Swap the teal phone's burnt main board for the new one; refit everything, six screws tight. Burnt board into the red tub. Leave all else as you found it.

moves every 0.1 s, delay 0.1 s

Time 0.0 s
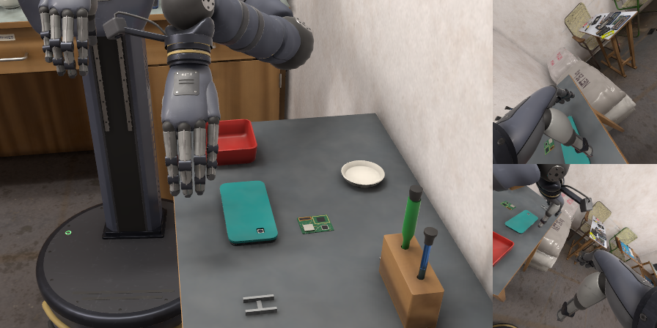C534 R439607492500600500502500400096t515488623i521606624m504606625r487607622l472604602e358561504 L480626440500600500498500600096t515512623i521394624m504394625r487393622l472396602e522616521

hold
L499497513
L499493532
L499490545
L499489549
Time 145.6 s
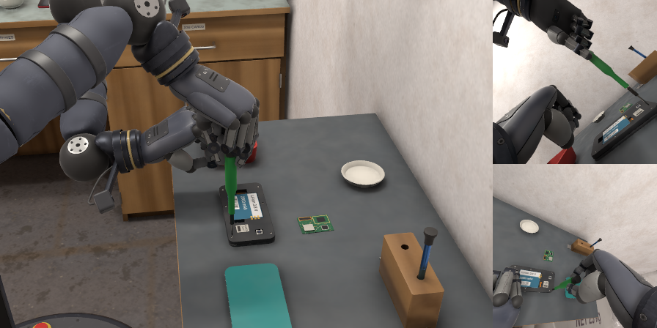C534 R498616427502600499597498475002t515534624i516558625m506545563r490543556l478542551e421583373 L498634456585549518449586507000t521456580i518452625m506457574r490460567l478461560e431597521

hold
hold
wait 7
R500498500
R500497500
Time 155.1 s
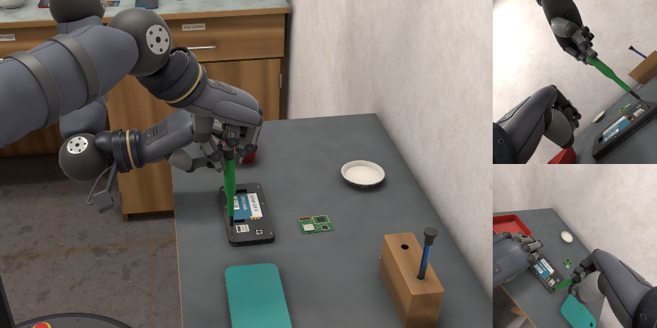C534 R497617428503600500590497543002t516534624i516558625m506545563r490543556l478542551e422567356 L498634456585549518449586507000t521456580i518452625m506457574r490460567l478461560e431597521

hold
R500504499
R501502499
R501501499
R501500499
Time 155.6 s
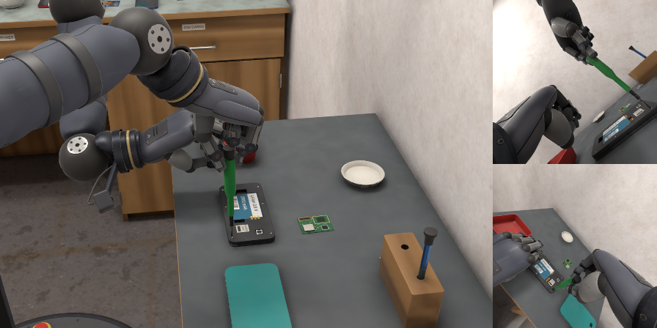C534 R497617428503600500590498543002t516534624i516558625m506545563r490543556l478542551e422567356 L498634456585549518449586507000t521456580i518452625m506457574r490460567l478461560e431597521

R501499499
R500498500
hold
hold
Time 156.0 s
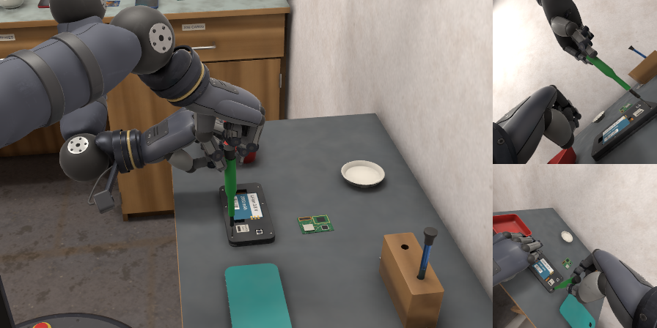C534 R498617428502600500590498543002t516534624i516558625m506545563r490543556l478542551e422567356 L498634456585549518449586507000t521456580i518452625m506457574r490460567l478461560e431597521

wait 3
R500501500
R500502500
R500502501
hold
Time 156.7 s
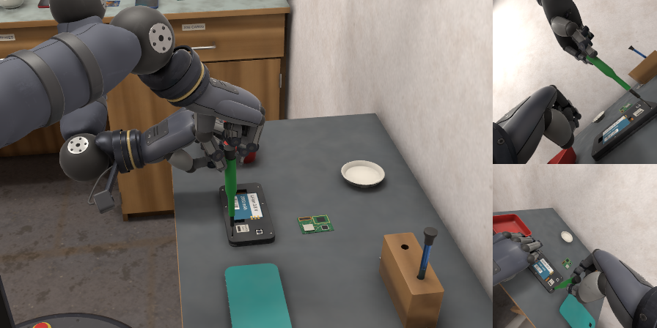C534 R498617428503600500590498543002t516534624i516558625m506545563r490543556l478542551e422567356 L498634456585549518449586507000t521456580i518452625m506457574r490460567l478461560e431597521

R500501500
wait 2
R500500500
R500499500
R500499501
hold
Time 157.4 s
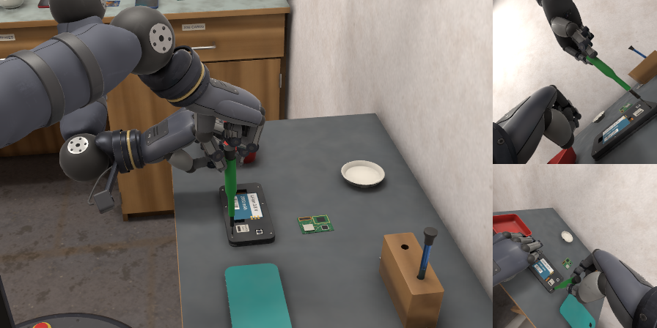C534 R498617428502600500590498543002t516534624i516558625m506545563r490543556l478542551e422567356 L498634456585549518449586507000t521456580i518452625m506457574r490460567l478461560e431597521

R500501501
hold
R499501500
hold
R500501500
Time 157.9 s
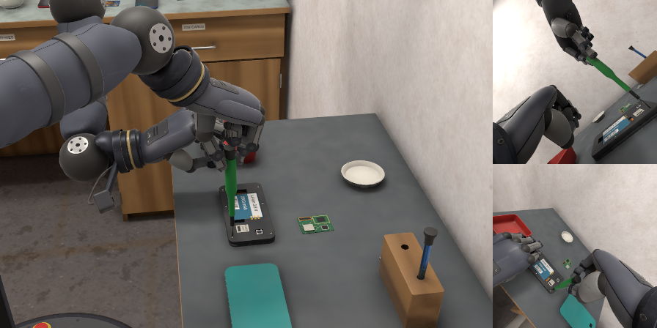C534 R498617428503600500590498543002t516534624i516558625m506545563r490543556l478542551e422567356 L498634456585549518449586507000t521456580i518452625m506457574r490460567l478461560e431597521

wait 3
R500500500
R500499500
hold
hold
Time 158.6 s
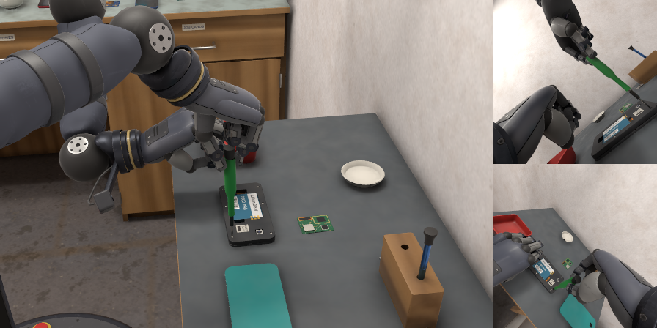C534 R498617428502600500590498543002t516534624i516558625m506545563r490543556l478542551e422567356 L498634456585549518449586507000t521456580i518452625m506457574r490460567l478461560e431597521

R499500500
R499501500
hold
R500501500
hold
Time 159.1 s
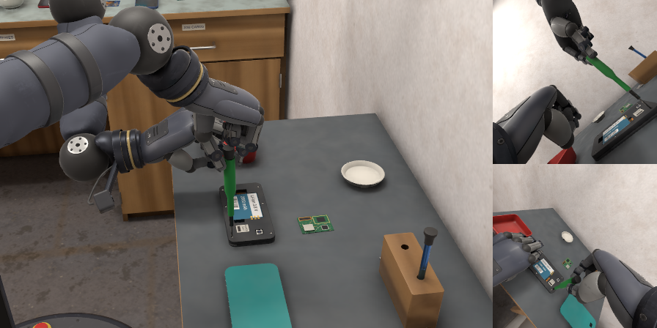C534 R497617428502600500590498543002t515534624i516558625m506545563r490543556l478542551e422567356 L498634456585549518449586507000t521456580i518452625m506457574r490460567l478461560e431597521

hold
R500500500
R500499500
hold
hold
R501501500
hold
R500501500
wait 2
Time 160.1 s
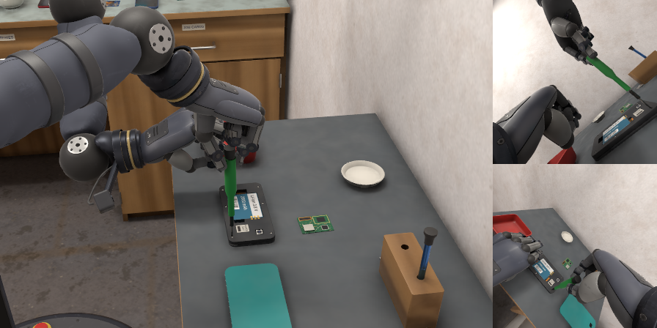C534 R498617428502600500590498543002t515534624i516558625m506545563r490543556l478542551e422567356 L498634456585549518449586507000t521456580i518452625m506457574r490460567l478461560e431597521

R500500500
R500499500
hold
hold
R501501500
hold
R500501500
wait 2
R500500500
R500499500
R500499500
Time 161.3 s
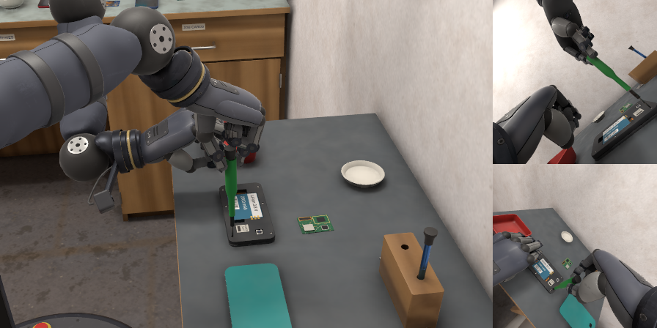C534 R498617428502600500590498543002t515534624i516558625m506545563r490543556l478542551e422567356 L498634456585549518449586507000t521456580i518452625m506457574r490460567l478461560e431597521

hold
R499501500
hold
R500501500
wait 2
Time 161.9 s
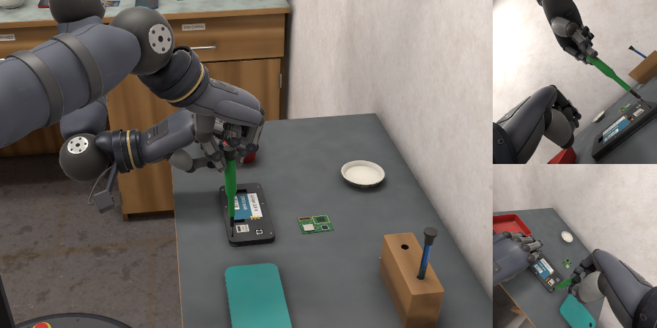C534 R498617428503600500590498543002t515534624i516558625m506545563r490543556l478542551e422567356 L498634456585549518449586507000t521456580i518452625m506457574r490460567l478461560e431597521

hold
R500500500
R500499500
R499499500
hold
R499501500
R500502501
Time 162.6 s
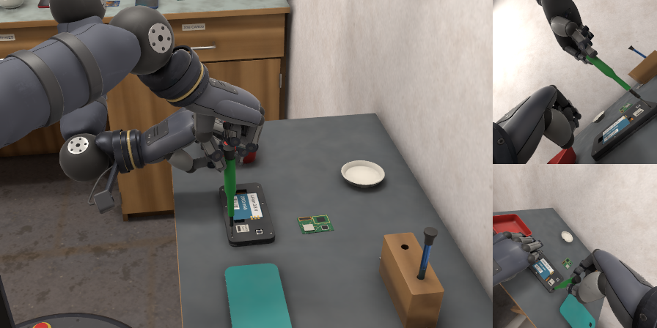C534 R497617428502600500590498543002t515534624i516558625m506545563r490543556l478542551e422567356 L498634456585549518449586507000t521456580i518452625m506457574r490460567l478461560e431597521

hold
R500501500
hold
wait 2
R500500500
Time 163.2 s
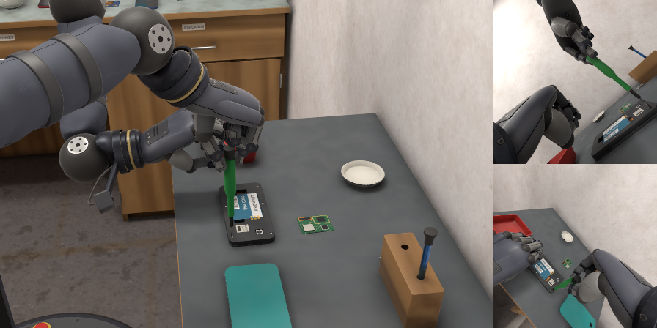C534 R497617428502600500590498543002t515534624i516558625m506545563r490543556l478542551e422567356 L498634456585549518449586507000t521456580i518452625m506457574r490460567l478461560e431597521

R500499500
hold
hold
R500501501
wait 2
R500501500
hold
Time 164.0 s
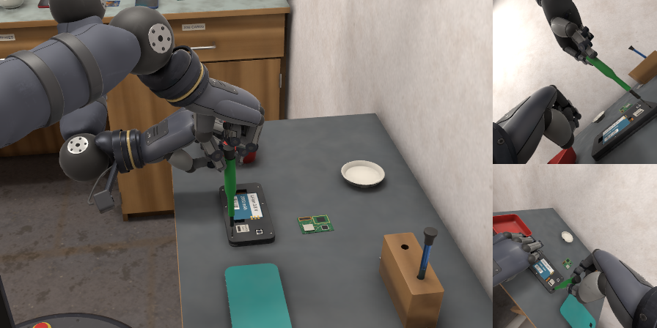C534 R497617428503600500590498543002t515534624i516558625m506545563r490543556l478542551e422567356 L498634456585549518449586507000t521456580i518452625m506457574r490460567l478461560e431597521

hold
R500500500
R500499500
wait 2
R500501501
hold
R499501500
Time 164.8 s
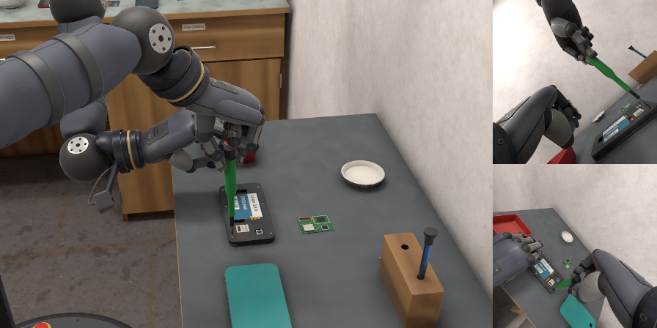C534 R498617428503600500590498543002t515534624i516558625m506545563r490543556l478542551e422567356 L498634456585549518449586507000t521456580i518452625m506457574r490460567l478461560e431597521

hold
R500501500
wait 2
R499503500
R499504499
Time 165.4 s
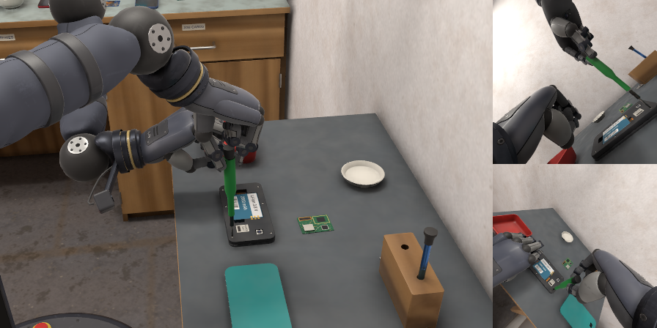C534 R497617428503600500590498543002t515534624i516558625m506545563r490543556l478542551e422567356 L498634456585549518449586507000t521456580i518452625m506457574r490460567l478461560e431597521

R498505499
hold
R499505499
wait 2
R499505499500496501500
